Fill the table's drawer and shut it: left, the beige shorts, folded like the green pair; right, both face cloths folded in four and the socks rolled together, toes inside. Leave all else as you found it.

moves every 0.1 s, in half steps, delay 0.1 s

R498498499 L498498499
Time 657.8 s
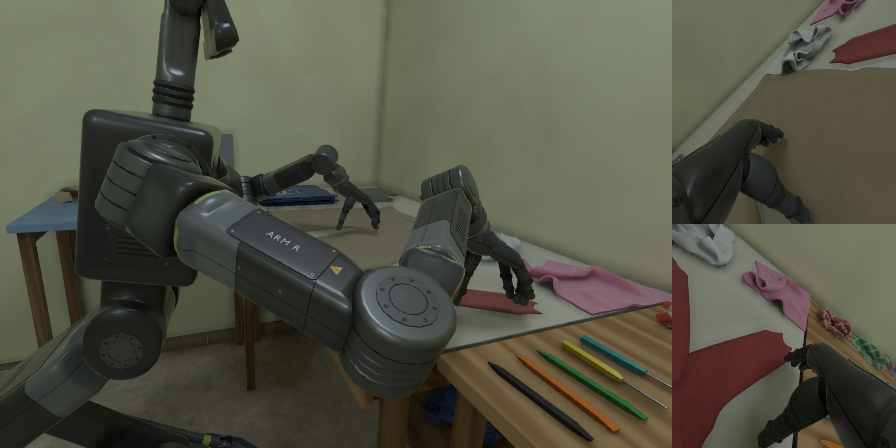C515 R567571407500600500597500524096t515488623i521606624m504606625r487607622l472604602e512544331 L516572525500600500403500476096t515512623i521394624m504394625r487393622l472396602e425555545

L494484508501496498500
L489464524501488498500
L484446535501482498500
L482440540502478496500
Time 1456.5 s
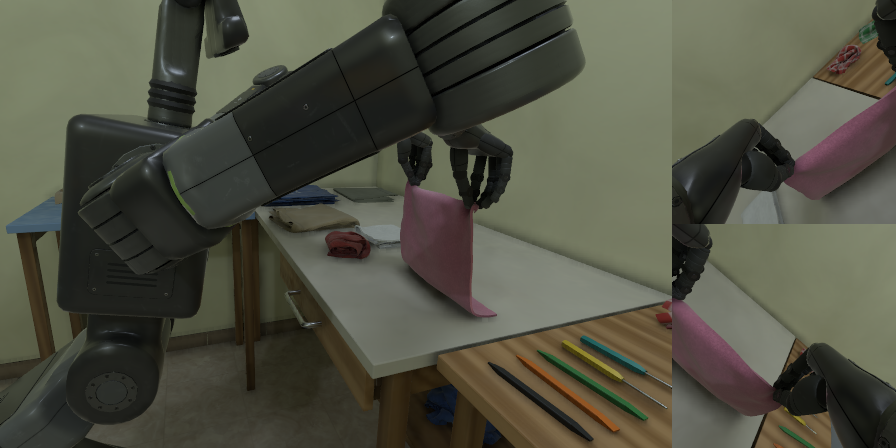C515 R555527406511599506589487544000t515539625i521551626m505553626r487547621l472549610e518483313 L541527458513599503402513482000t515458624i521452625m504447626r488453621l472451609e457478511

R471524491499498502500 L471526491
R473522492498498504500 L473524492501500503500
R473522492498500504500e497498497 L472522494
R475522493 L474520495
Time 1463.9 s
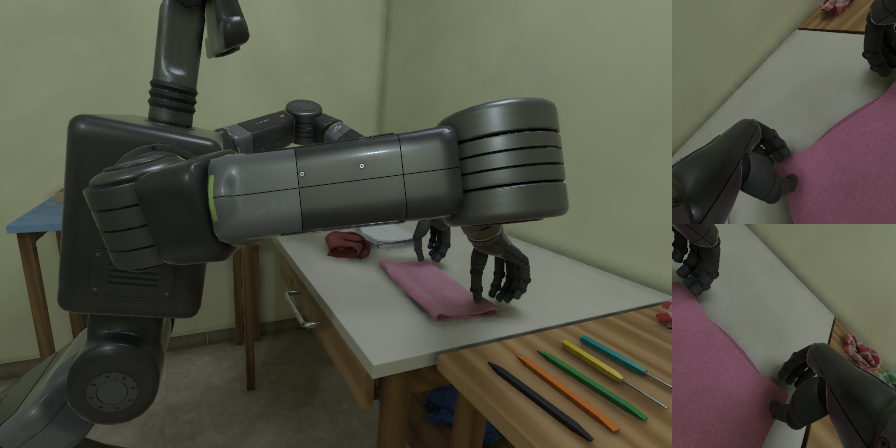C515 R572572415497600498587503549031t515524624i521570625m504570625r488570621l473573609e530504329 L556572464496600499403496478025t515473624i520433625m504433626r488433622l472431609e475498507

R500468500 L500470500
R500480500 L500478500
R500490500
L498498499
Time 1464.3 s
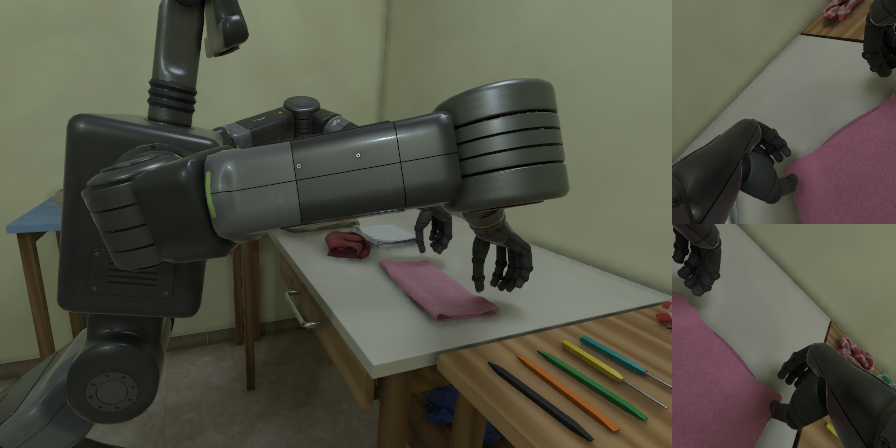C515 R572567415497600498587503549031t515524624i521570625m504570625r488570621l473573609e530501329 L556567464496600499403496478025t515473624i521433625m504433625r488433622l472431609e474496507

hold
hold
hold
R490486498500486500500 L493484521499510497500
R481474498500474500500e498498490 L490470542500522496500e458496534
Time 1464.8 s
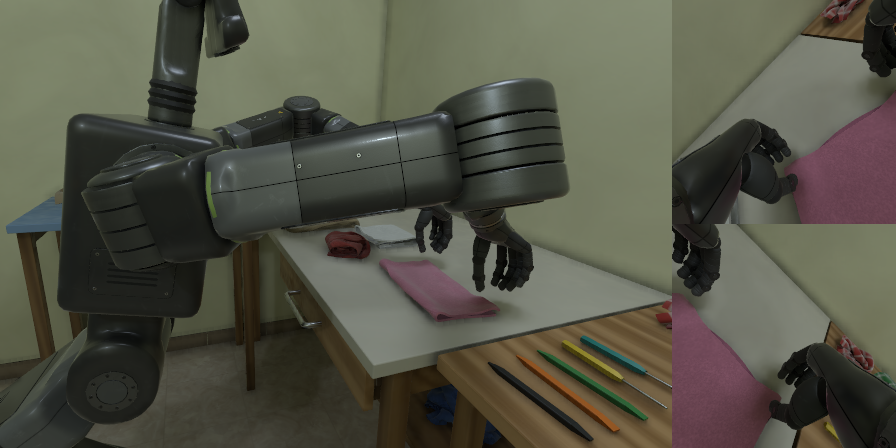C515 R572567415497600498587503549031t515524624i521570625m504570625r488570621l473573609e530501329 L556567464496600499403496478025t515473624i521433625m504433625r488433622l472431609e474496507

R478466501500470500500e494492484 L488462551499526493500e448496538
R477468503500468500500 L487466549499528493500
R479476503500468500500 L487472547501528494500
R480478504500468500500 L490470546501526494500
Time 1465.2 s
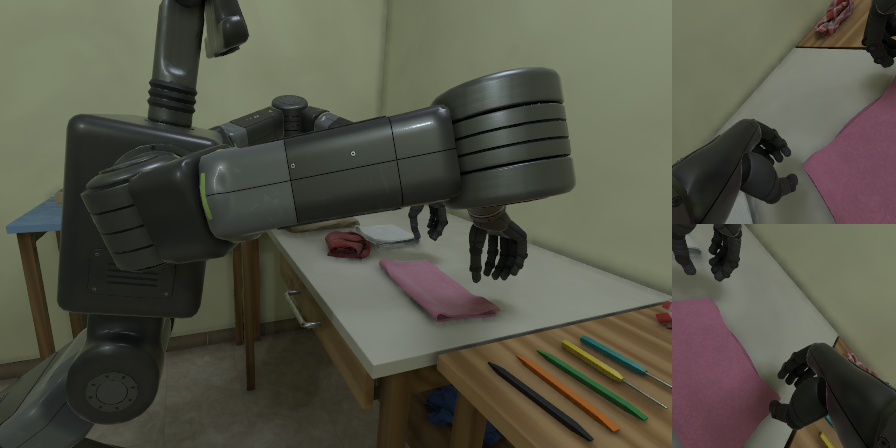C515 R568562415497600497576504565031t515524624i521570625m504570625r488570621l473573609e529500325 L554561473500600499400500495025t515473624i521433625m504433625r488433622l472431609e465495515

R479482503500468500500 L488472541501526494500
R478484505500468500500 L487476538501526494500
R479490508499470502500 L488480536500526496500
R481494509499472502500 L491480535499526497500
